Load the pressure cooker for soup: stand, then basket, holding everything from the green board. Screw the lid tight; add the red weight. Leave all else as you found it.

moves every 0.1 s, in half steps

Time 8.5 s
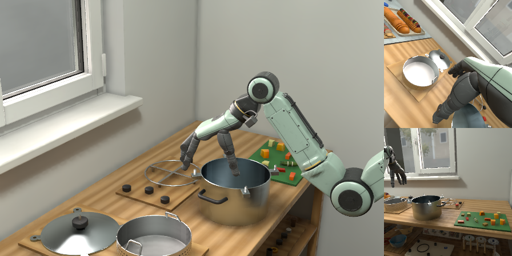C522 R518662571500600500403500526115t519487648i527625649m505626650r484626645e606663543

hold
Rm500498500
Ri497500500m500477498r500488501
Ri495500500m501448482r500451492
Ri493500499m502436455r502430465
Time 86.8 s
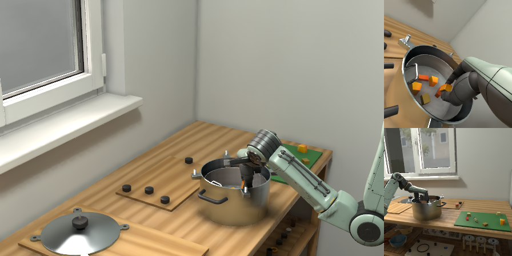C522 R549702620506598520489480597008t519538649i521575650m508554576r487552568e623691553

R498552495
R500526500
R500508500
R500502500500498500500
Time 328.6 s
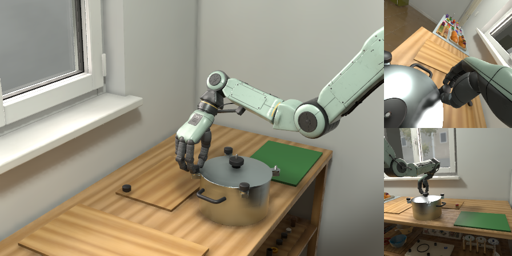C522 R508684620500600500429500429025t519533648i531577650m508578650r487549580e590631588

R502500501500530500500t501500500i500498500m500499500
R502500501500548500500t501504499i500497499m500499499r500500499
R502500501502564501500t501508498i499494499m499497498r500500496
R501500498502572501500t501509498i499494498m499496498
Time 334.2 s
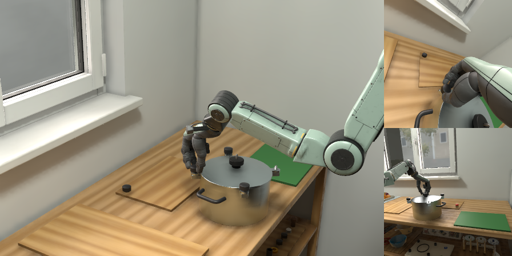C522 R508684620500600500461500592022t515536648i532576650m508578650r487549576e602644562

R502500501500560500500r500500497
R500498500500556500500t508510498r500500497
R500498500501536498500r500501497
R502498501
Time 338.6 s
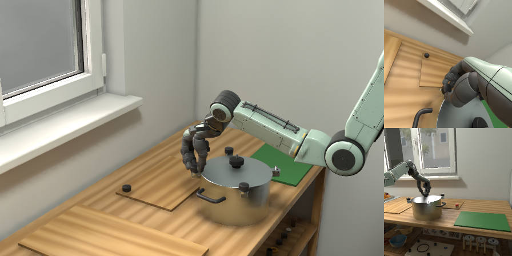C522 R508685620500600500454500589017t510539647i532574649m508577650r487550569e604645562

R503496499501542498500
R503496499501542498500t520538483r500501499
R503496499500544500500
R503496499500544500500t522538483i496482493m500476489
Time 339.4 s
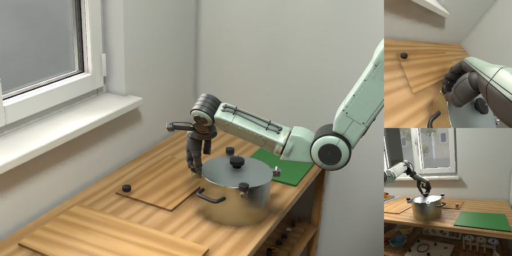C522 R508685620500600501497499600016t508540646i533573649m509578650r487551568e594641562

R502496496498504499500
hold
Rt518530489i496485494m499481491
Rt508510498i498495499m500493498
R502494496t500499500i500501500m501500500
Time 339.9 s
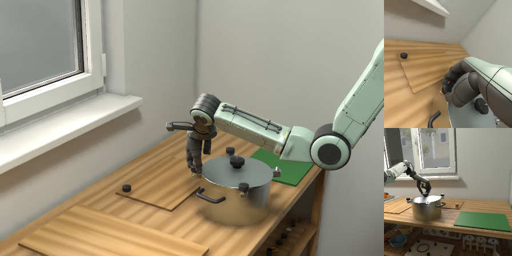C522 R508685620500600500498500600017t507540646i533574649m508579651r487551568e594641562

Rm500501500
Rt502499500i500501500
Rm499499499
Rt501497500i500502500m500501499
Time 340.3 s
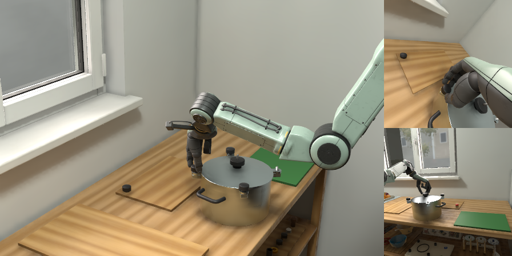C522 R508684620500600500499500600022t508538646i533576650m508581651r487551568e594641562

Rt504491501i499507500m500505499r500499503
R503494499t508487502i498512500m500509499r500497507
R500476500t508489501i498512500m500508499r500497508
R495456502500496500500t506494501i498506500m500504500r500498507
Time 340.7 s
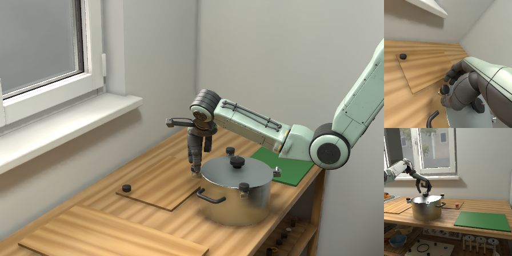C522 R508680620500600500499500600045t516525648i531589650m508590649r487548575e593641562

R476446512503488499500t504498500i499500500m500499500r500500505
R452444523503480499500
R427448533504468500500t502500500r500500502
R411454542504458500500
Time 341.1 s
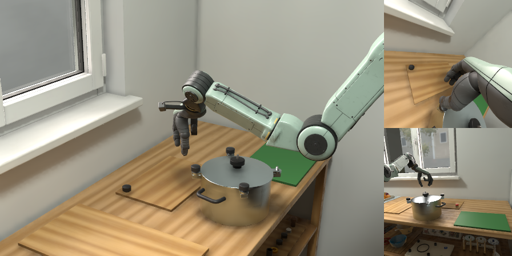C522 R496669626500600503479497598044t519524648i531587650m508588650r487548579e586637566

R404460548505454503500r500500501
R402458547506450505500
R402458547506448505500
R405460546506452505500
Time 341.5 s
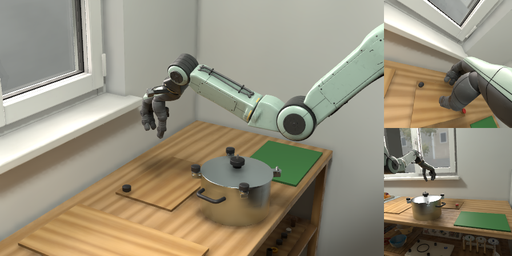C522 R474660636497600506445493583044t519524648i531587650m508588650r487548580e574627575

R409462546504458504500
R417466541504466506500
R437474531502478505500
R461482519502488505500
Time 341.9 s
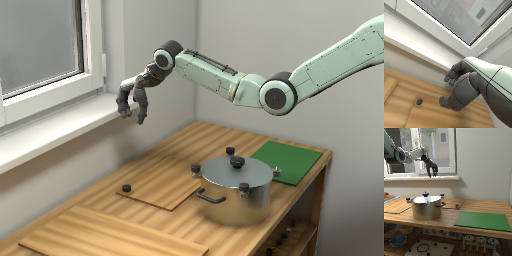C522 R458653644494600507428491569044t520524648i531587650m508588650r487548580e563613584

R482490509
R495498502501498503500
hold
R500502500500500500500
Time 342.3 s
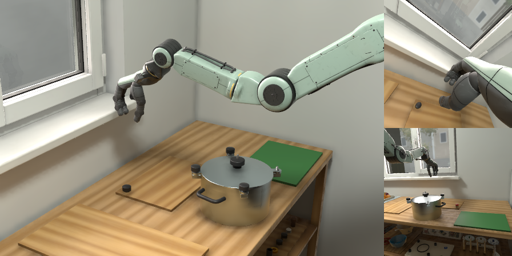C522 R457652645492599507427489567044t520524648i531587650m508588650r487548580e562611585

hold
hold
R500504500
R500514500e500516500
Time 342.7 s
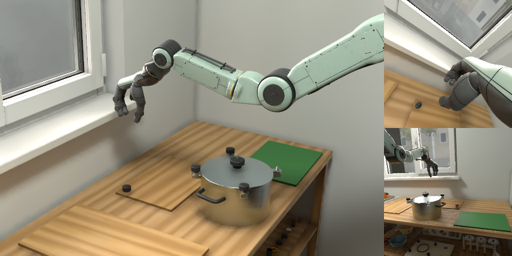C522 R456653645493599507427490567044t520524648i531587650m508588650r487548580e562611585

R502526501e500530500
R500536500e500538500
R500542500e500540500
R500552500e501542498
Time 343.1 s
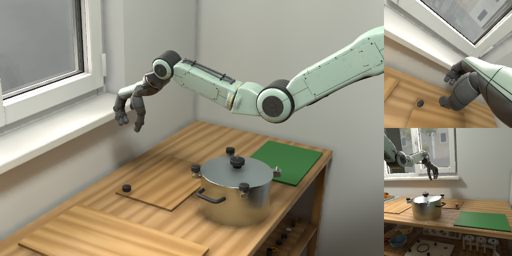C522 R457662645493599507427490567044t520524648i531587650m508588650r487548580e562619585

R500550500e501542498
R500542500e500542500
R500538500e500542500
R500540500e500542500
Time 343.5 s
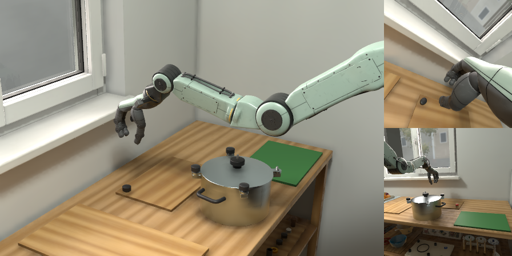C522 R457672645493599507427490567044t520524648i531587650m508588650r487548580e562628585

R500540500e500542500
R500542500e500542500
R500542500e500542500
R500542500e500542500
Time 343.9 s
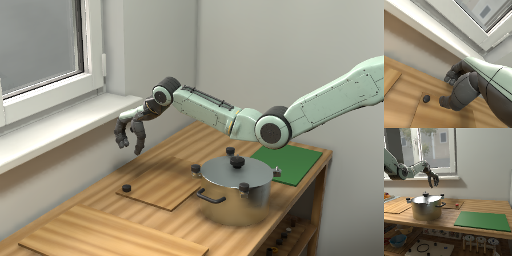C522 R456682645493599507427490567044t520524648i531587650m508588650r487548580e562638585

R500542500e500542500
R500540500e500542500
R500538500e500542500
R500540500e500542500
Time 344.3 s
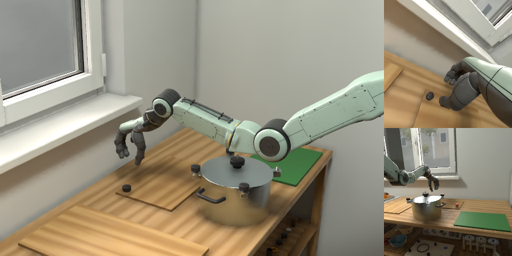C522 R456691645493599507427490567044t520524648i531587650m508588650r487548580e562647585

R500542500e500542500
R502542501e500544500
R502542501e500544500
R500540500e500542500
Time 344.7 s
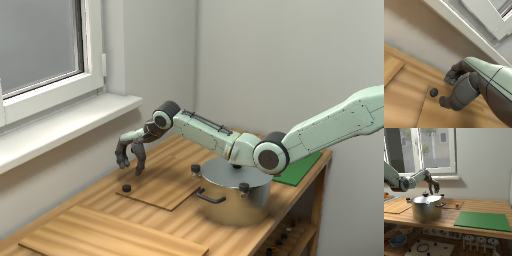C522 R457700645493599507427490568044t520524648i531587650m508588650r487548580e562657585

R500534500e500540500
R501524498e500536500
R500514500e500520500
hold
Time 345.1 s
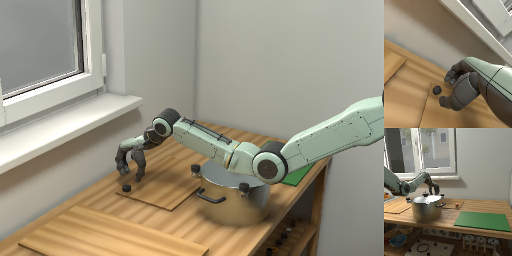C522 R457705645492599507427490567044t520524648i531587650m508588650r487548580e562664585

R500500500
hold
hold
hold
R487524498t500502500i500498500m500498500
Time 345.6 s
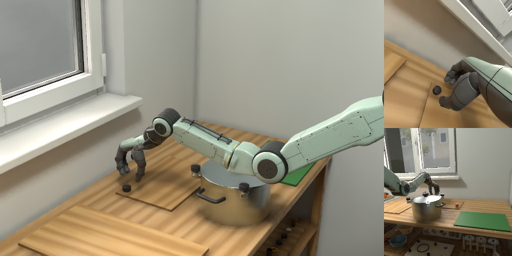C522 R456705645492599507427489568044t520524648i531587650m508588650r487548580e562664585

R477544497t500504500i500496500m500496500
R481550497m500496500
R492546498t500503500i500496500m500496500
R498530499t500503500i500496500m500496500
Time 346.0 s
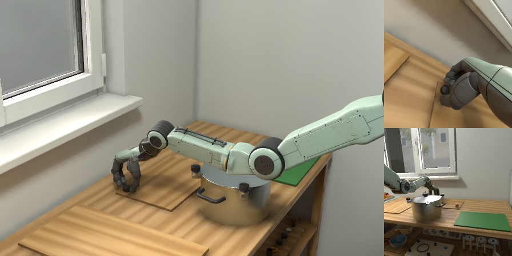C522 R453716644493600507427490568036t520528648i531582650m508583650r487548580e560661585

R500512500i500496500m500496500
Rt500503500i500496500m500496500
Rt500503500i500496500m500496500
Rt500503500i500496500m500496500
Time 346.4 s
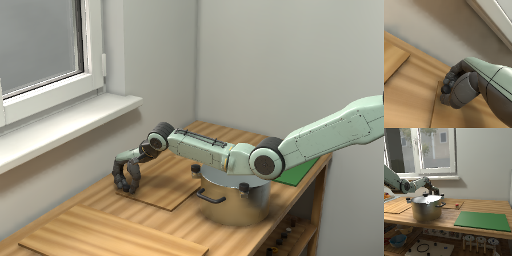C522 R453716644493599507427490567028t520531648i531577650m508578650r487548580e559661585

Rt500503500i500496500m500496500
Rt500504500i500496500m500496500
Rt500499500i500496500m500499500
Rt500502500i499500500
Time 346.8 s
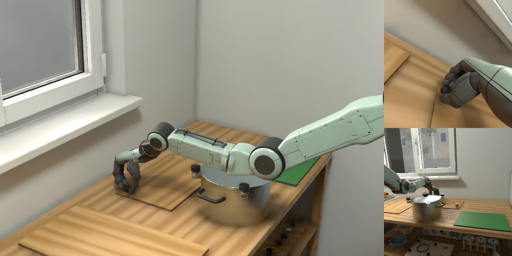C522 R453716644493599507427490567025t520531649i531574650m508575650r487548580e559661585

Rt500507499i499499499m500498499r500500498
Rt501511498i499497499m500496499r500500496
hold
Rt500510498i500494499m500494498r500500496
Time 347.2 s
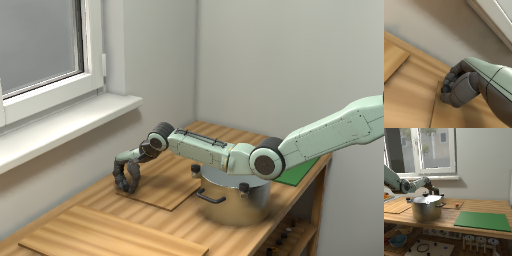C522 R453716644493599507427490567023t520533648i530575650m508575650r487548576e560661585

R500494500r500500497e500494500
R500480500r500500497e500478500
R500462500t500509498m499495498r500501497e500464500
R500450500t500507499i499497499m499496499r500501497e500458500
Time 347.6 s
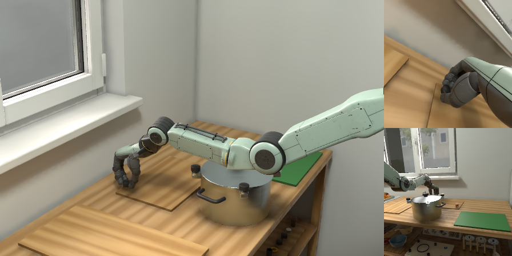C522 R453710644493599507427490567022t520533649i531574650m508575650r487549572e560657585

R500448500r500501497e500458500
R500452500r500501497e500458500
R500456500t501508498e500458500
R500458500e500458500
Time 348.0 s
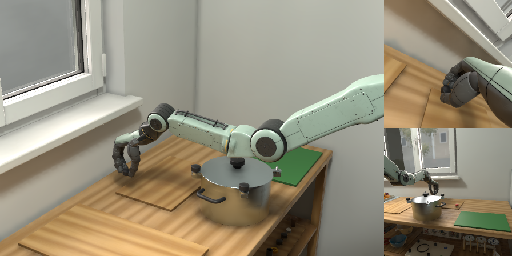C522 R453700644493599507427490567023t520533649i531574650m508575650r487550569e560647585

R500460500r500501499e500458500
R500460500e500458500
R500462500e500458500
R500470500e500458500
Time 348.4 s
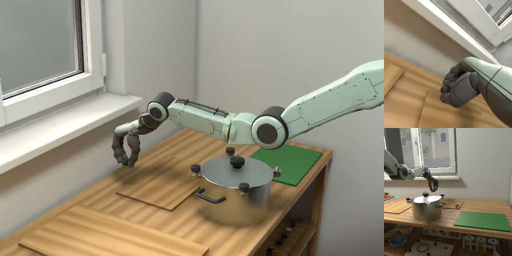C522 R453691644492599507427490567023t520533649i531574650m508575650r487551568e560638585

R500486500e500474500
hold
hold
hold
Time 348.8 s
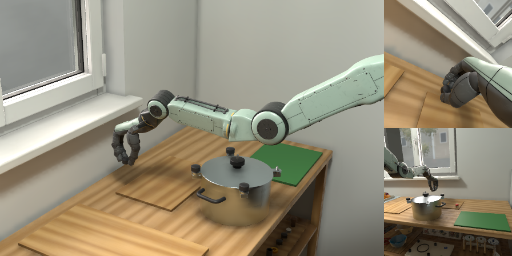C522 R453691644493599507427490567023t520533649i531574650m508575650r487551568e560635585

hold
R521490497499498502500
R544484493501496503500
R555484492504494504500
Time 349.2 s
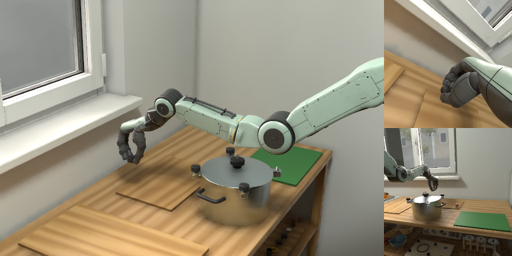C522 R459688643491599508426488566023t520533649i531574650m508575650r487551568e564641584

R558482491507494508500t500509498i499495499m500496498
R559484490508494511500t500510498m500495498
R564482490510492512500
R573480490512490513500
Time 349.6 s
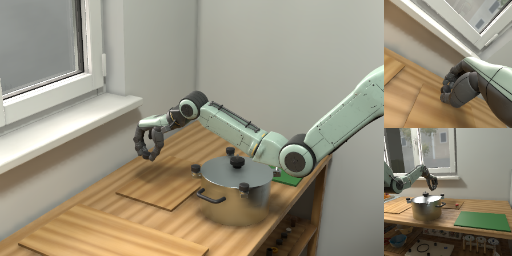C522 R472684642481597515424476560022t520533649i530574650m508574650r487551568e579655579

R578478488511488514500i500495498
R586476485512486515500
R595472485517484515500
R605470484517482515500
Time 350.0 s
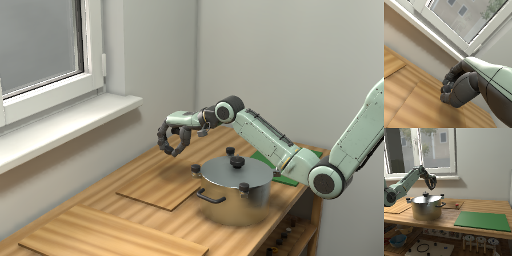C522 R491678639468592523421461548022t520533649i531574650m508574650r487551568e599667572

R616466483518480514500
R621464483518478509500
R623464484514476503500
R620464485508476497500
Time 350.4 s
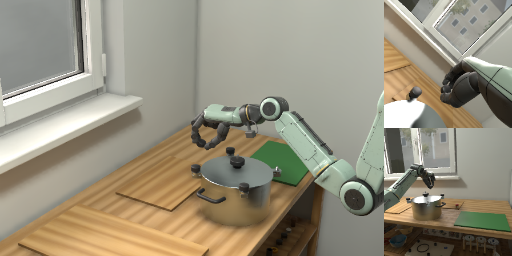C522 R517669635458587527418451529022t520533649i531574650m508574650r487551568e619674562

R619464486503476490500
R619466486499476484500
R619470486494476477500
R619480486489478472500
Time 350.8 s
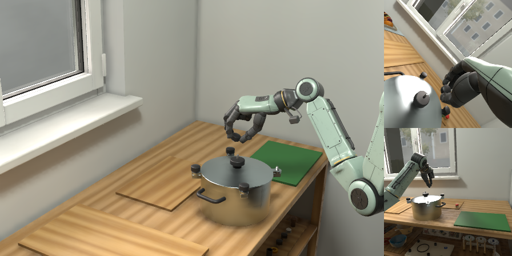C522 R543662632465592520409462514022t519533649i531574650m508574650r487551568e625675562

R621490487486480470500
R614508488484480470500
R597526491483482471500
R575548493483486476500
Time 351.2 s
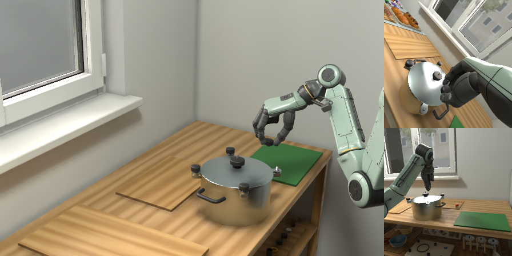C522 R567666629482598506402481504022t519533649i531574650m508574650r487551568e626674569

R551566497488490480500
R529568497491492487500
R513550497
R504528500499498497500
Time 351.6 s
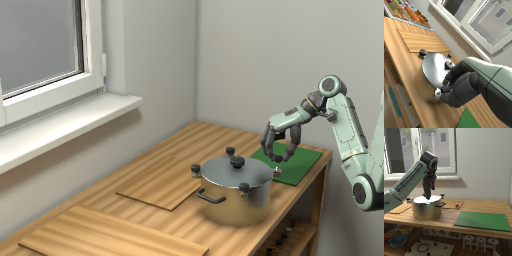C522 R573679628489599500401489500022t519533649i531574650m508574650r487551568e628674566

R500510500t501509498i499496499m500496499
Rt501508498i499497499m500497499
hold
hold
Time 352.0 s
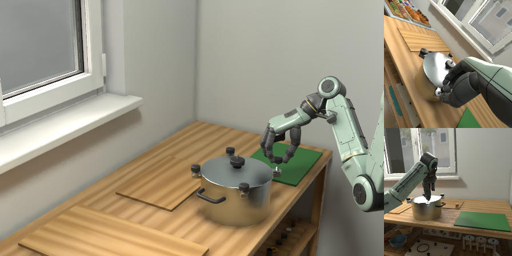C522 R573679628489599500401489500022t520533649i531574650m508575650r487551568e628675565

R503500495
R503500490
R502498492
hold
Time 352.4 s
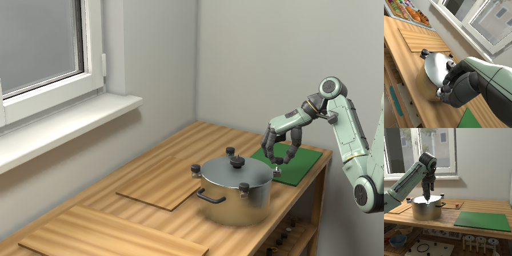C522 R573679626489599500401489500022t520533649i531574650m508575650r487551568e629675564

hold
hold
R500502500
R501504498
R501506498
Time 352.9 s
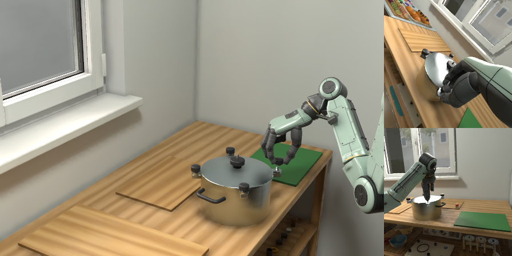C522 R573680626489599500401489500022t520533649i531574650m508575650r487551568e629675564

R500508500
R499510502
R500508500
R500508500
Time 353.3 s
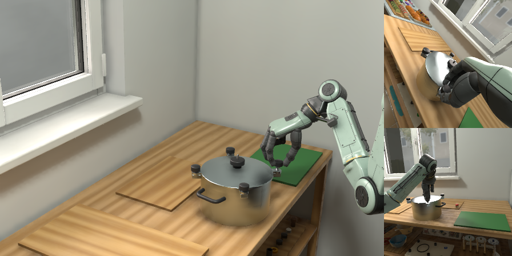C522 R573682626489599500401489500022t520533649i531574650m508575650r487551568e629675563

R500508500
R500500500
Rt500509498i499496499m500496498
hold
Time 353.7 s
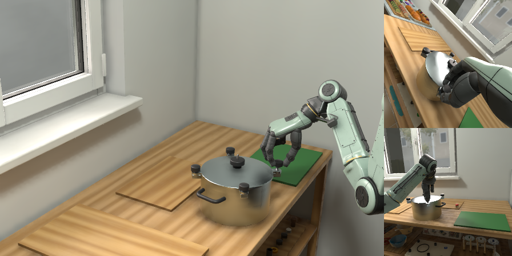C522 R573682626489599500401489500022t520533649i531574650m508574650r487551568e629675562

hold
hold
hold
Rt500508498m500496499
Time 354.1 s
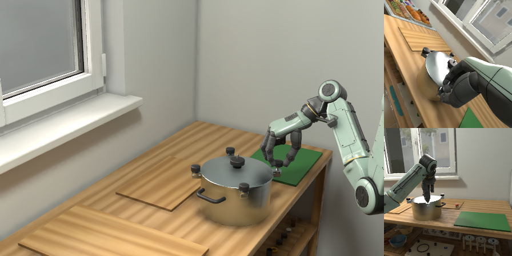C522 R573682626489599500401489500022t520533649i530574650m508575649r487551568e629675562

R497502501t500507498m500497499
R497502501499500497500
R498502499
R499502497500500500500t500507499
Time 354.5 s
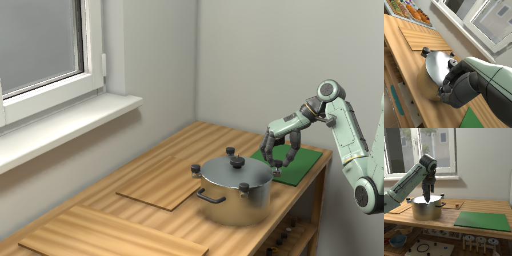C522 R573682626490600500400490500022t519533648i530574650m508575650r487551568e629675563

R504500497
hold
R504500500
Rt501508498m500495498
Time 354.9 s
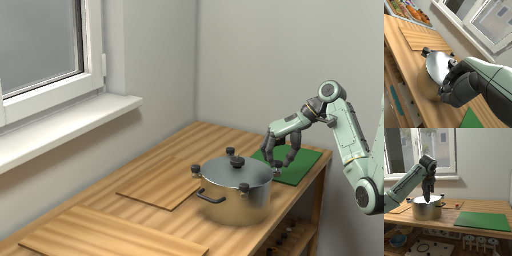C522 R573682626490599500401490500022t519534649i530575650m508575650r487551568e629675562

R504500502t501509498i499495499
R503500504t502510498i499494499m500494498
R500500504
Rt501509498
